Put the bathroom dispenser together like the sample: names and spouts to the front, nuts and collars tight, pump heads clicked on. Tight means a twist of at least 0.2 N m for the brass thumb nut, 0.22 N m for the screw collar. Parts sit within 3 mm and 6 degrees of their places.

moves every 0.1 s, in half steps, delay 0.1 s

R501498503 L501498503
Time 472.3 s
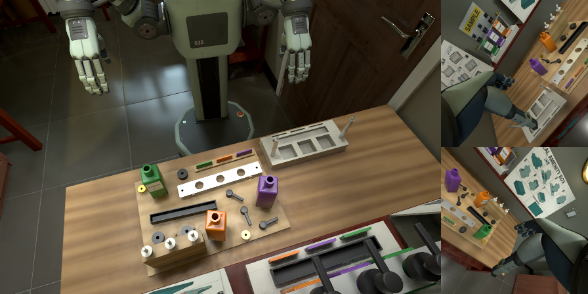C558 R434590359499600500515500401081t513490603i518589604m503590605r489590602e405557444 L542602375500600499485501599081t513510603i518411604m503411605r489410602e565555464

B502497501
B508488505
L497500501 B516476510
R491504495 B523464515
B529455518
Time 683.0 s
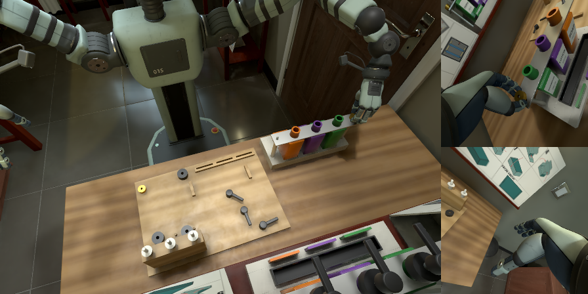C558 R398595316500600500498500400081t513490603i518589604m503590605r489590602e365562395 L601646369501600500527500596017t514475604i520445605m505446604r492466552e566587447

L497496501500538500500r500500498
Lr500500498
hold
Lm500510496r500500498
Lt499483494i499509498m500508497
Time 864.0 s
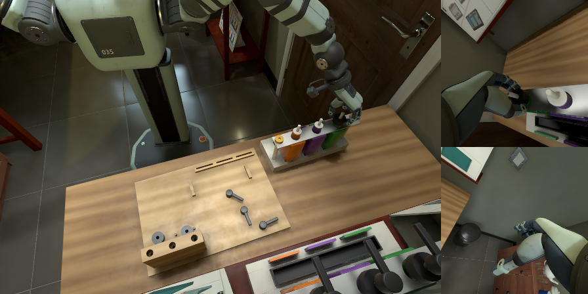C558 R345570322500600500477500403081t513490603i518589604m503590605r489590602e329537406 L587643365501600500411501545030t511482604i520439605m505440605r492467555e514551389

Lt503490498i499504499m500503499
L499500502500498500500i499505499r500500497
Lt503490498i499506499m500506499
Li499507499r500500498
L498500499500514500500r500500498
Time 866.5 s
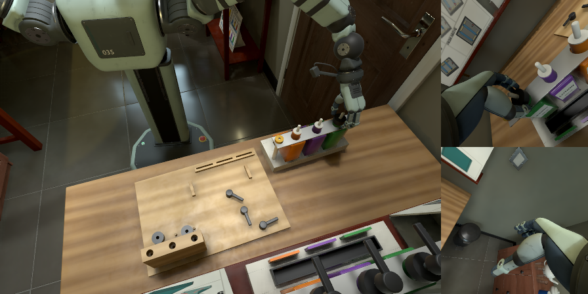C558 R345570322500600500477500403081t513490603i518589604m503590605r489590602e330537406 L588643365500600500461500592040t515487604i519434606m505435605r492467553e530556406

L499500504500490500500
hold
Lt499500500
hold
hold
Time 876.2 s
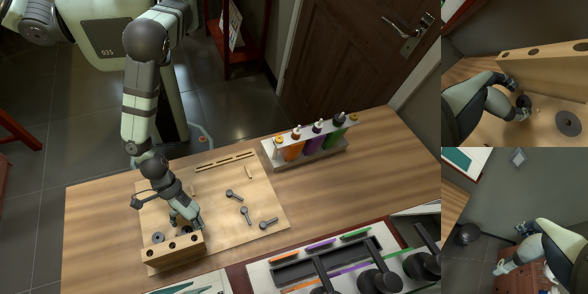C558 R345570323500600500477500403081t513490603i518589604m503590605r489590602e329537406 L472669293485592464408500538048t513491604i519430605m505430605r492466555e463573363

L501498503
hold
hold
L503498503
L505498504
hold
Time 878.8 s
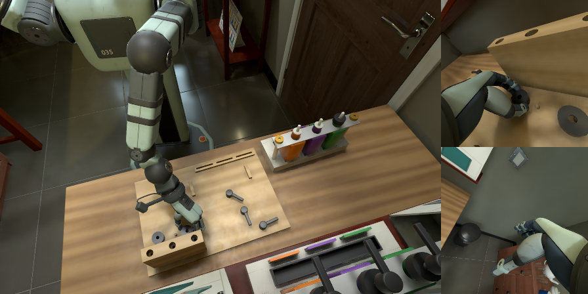C558 R345570322500600500477500403081t513490603i518589604m503590605r489590602e329537406 L473676293485592464408500539028t513482604i520441605m505441605r492466550e464578361

L522454515500502500500r500500498
L546444531
L566442545500504500500m500504499r499499498
L578440554
L581442557502504501500t500490498i499506499m500505499
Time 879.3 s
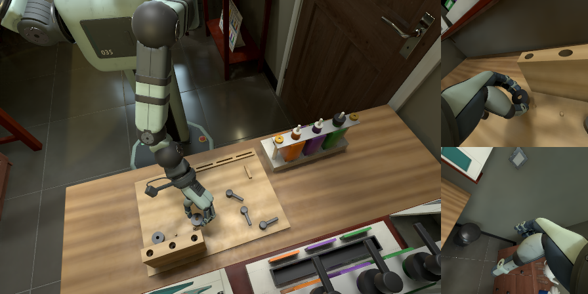C558 R345570323500600500477500403081t513490603i518589604m503590605r489590602e329537406 L485662302485592464409501541028t513482604i520441605m505441605r491465548e473562367

L583442558502504501500t500489498r500499499
L583442558500506500500
L583442558t501489498r500499500
L585442558500504500500r500499500
L583442558502504501500
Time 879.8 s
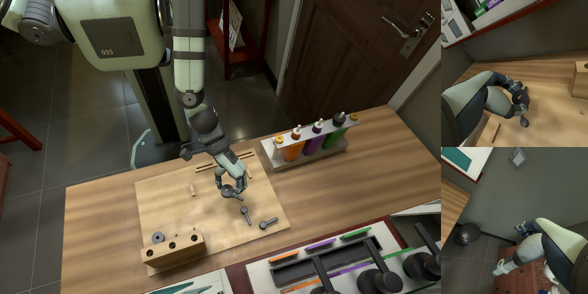C558 R345570322500600500477500403081t513490603i518589604m503590605r489590602e329537406 L507648316483592465410501544028t513482604i520441605m505441605r491464547e491545381

L583444558500506500500
L583448558500506500500
L586454561
L590464562500504500500
L590472562500506500500e551492580
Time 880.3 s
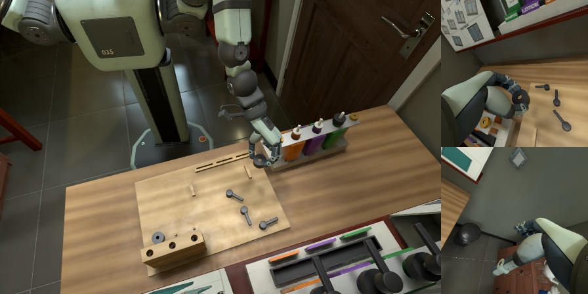C558 R345570323500600500477500403081t513490603i518589604m503590605r489590602e329537406 L527636330482592465412500548028t513482604i520441605m505441605r491464547e505538399

L591474565502506501500e527490564
L591474565500504500500e501488541
L591472565500504500500e493488523
L591472563500506500500e494494510
L591472563500506500500e500500500
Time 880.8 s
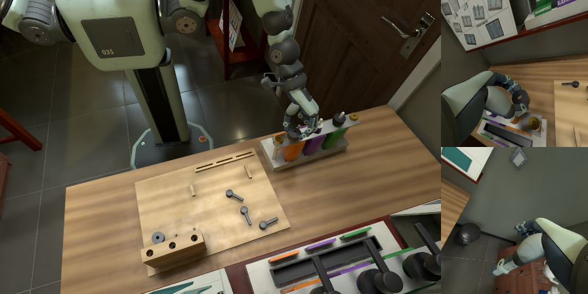C558 R345570323500600500477500403081t513490603i518589604m503590605r489590602e329537406 L553629348480592467415500552028t513482604i520441605m505441605r491464547e510534415

L588478562500504500500e507508492
L577484555500504500500e516514487
L558500544e521518480
L531518525e520522471
L512524509498500499500e512520468
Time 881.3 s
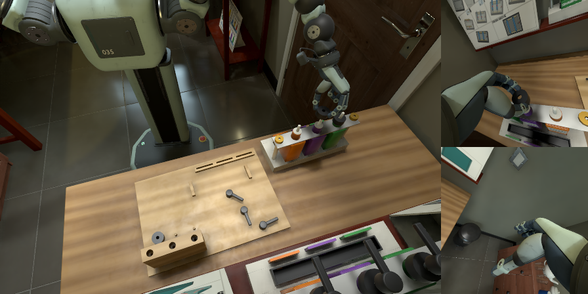C558 R345570323500600500477500403081t513490603i518589604m503590605r489590602e329537406 L570627360478592468416500555028t513482604i520441605m505441605r491464547e513537412

L501516503e506514474
L499508502e501508481
L499506504e498506482
Le499506485
hold
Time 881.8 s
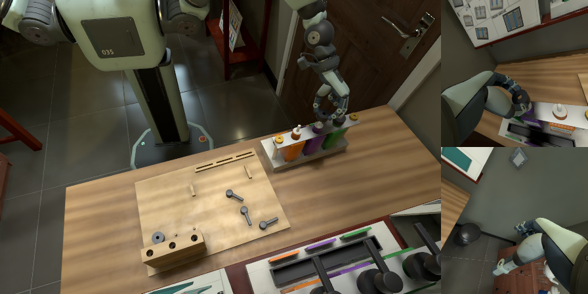C558 R345570323500600500477500403081t513490603i518589604m503590605r489590602e329537406 L571631360479592467416500555028t513482604i520441605m505441605r491464547e515540406

Lt502489498m500506498
hold
hold
hold
hold
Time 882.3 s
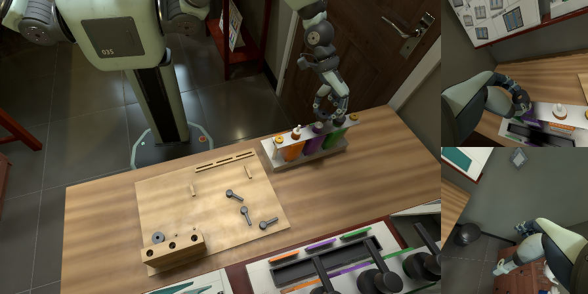C558 R345570323500600500477500403081t513490603i518589604m503590605r489590602e329537406 L571631360479592467416500555028t514482604i520441605m505442605r491464547e515540406

L496500500
hold
hold
hold
L499514504501500498500
L499528504
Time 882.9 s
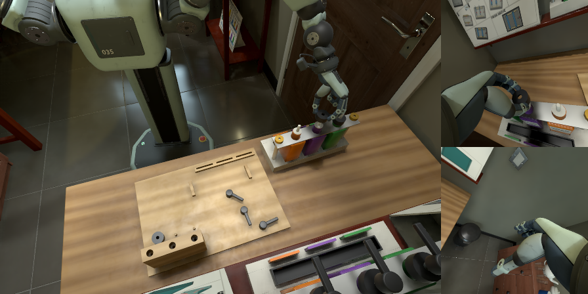C558 R345570322500600500477500403081t513490603i518589604m503590605r489590602e329537406 L571631360479592467416500555028t514482604i520441605m505442605r491464547e514540405

L499528502
L500518500498502499500
L499512502
L499512504500500500500
hold
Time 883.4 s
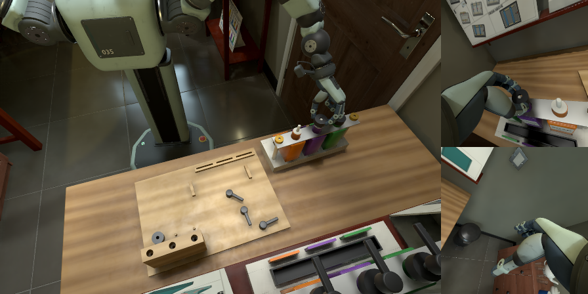C558 R345570323500600500477500403081t513490603i518589604m503590605r489590602e329537406 L571636360480592467417502555027t515482604i520441605m505442604r491464547e518543404

hold
Lt498489498m500504499
hold
L497506503
L497496503
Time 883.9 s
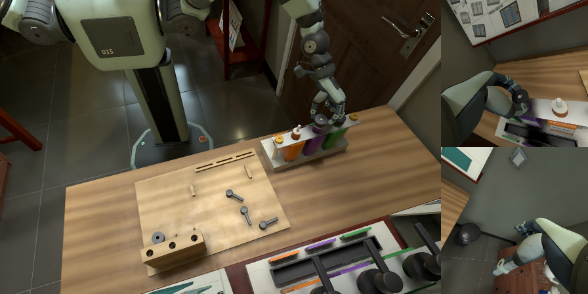C558 R345570323500600500477500403081t513490603i518589604m503590605r489590602e329537406 L571636360480592467417502555028t514482604i520441605m506442604r491464547e518543404

L499484504
L499474504
L499470504t500491498i499505499e481490493
L497478503t501491498e483496483
L497488501e490502481
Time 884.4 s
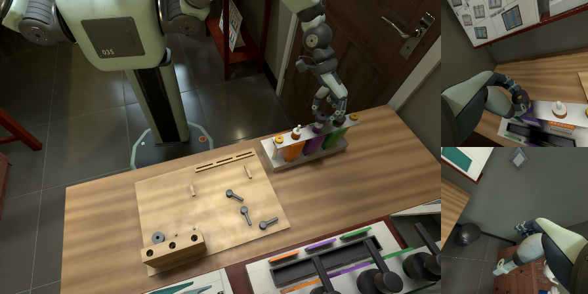C558 R345570323500600500477500403081t513490603i518589604m503590605r489590602e329537406 L571631360479592467417501555028t513482604i520441605m506442605r491464547e514541403

hold
L500498500
hold
hold
L501498503493500502500
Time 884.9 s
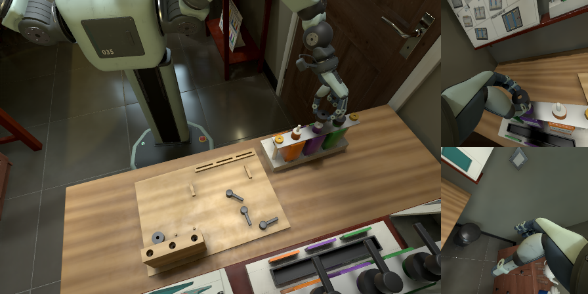C558 R345570322500600500477500403081t513490603i518589604m503590605r489590602e329537406 L571631360479592467417501555028t513482604i520441605m506442605r491464547e513541402

L504498501485498505500
L506498502487498506500
L503500503492500503500e511510500
L501498503496500500500
hold
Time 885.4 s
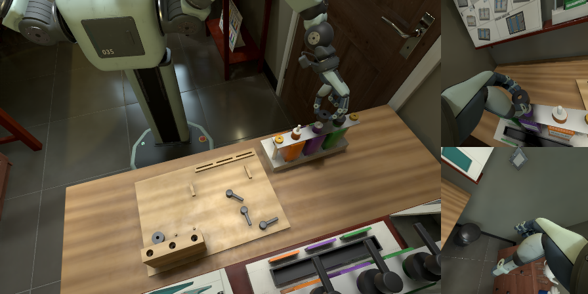C558 R345570323500600500477500403081t513490603i518589604m503590605r489590602e329537406 L572631360477588460416503555028t513482604i520441605m506442605r491464547e517543404

hold
hold
hold
L497516503
L497530503
L497530503
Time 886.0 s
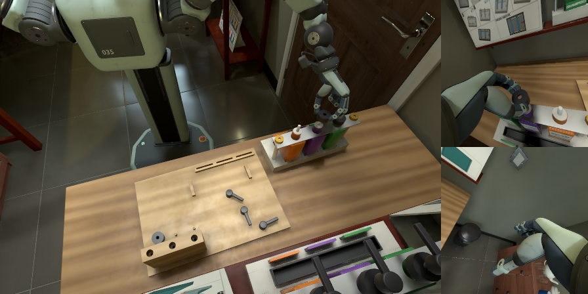C558 R345570323500600500477500403081t513490603i518589604m503590605r489590602e329537406 L571633360477588459416503554028t513482604i520441605m506442605r491464547e519544404

L499518502
L497514503
L497510501
hold
L499500502
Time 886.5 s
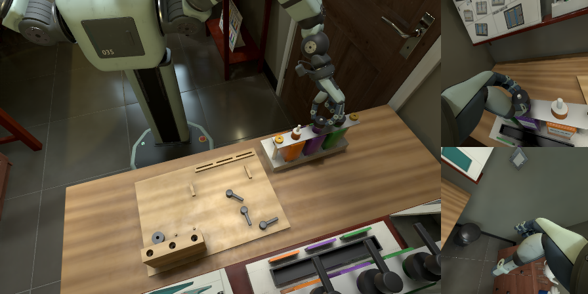C558 R345570323500600500477500403081t513490603i518589604m503590605r489590602e329537406 L571638360477588459416503554028t513482604i520441605m506442605r491464547e521546403

hold
hold
L497502501504500500500
L497508501510500497500
L496510500512502496500
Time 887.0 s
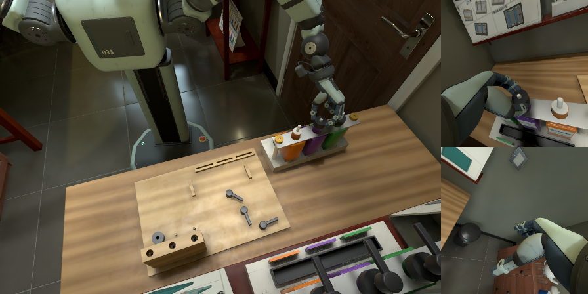C558 R345570323500600500477500403081t513490603i518589604m503590605r489590602e329537406 L571639360477589461416502555028t513482604i520441605m506442605r491464547e520547402

L496510500512510496500
L501504498507546498500t502491498m499504499
L501502496502586501500
L502504494499608502500t502489498i499506499m500505499
L501504496500610500500e588594551
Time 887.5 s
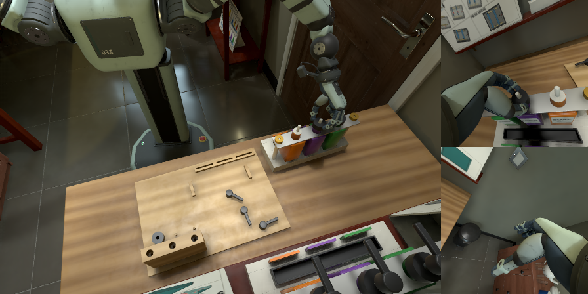C558 R345570322500600500477500403081t513490603i518589604m503590605r489590602e329537406 L571640359470592475437500578028t513482604i520442605m505442605r491464547e526552404

L498502499500592500500
L496502499500568500500
L496502499500556500500
L497502501500552500500e532588527
L499502504500540500500t500494499i500502500m500501500
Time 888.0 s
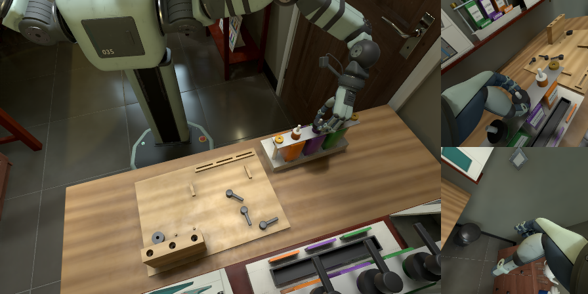C558 R345570323500600500477500403081t513490603i518589604m503590605r489590602e329537406 L571640359462592504512500599028t514483604i520442605m505443604r491464547e544579415

L499500504500520500500t500499500i500499500m500499500
Lt500501500
Li500499500m500499500
Lt500501500i500499500m500499500
Lt500501500m500498500
Lt500505500i500495500m500494500
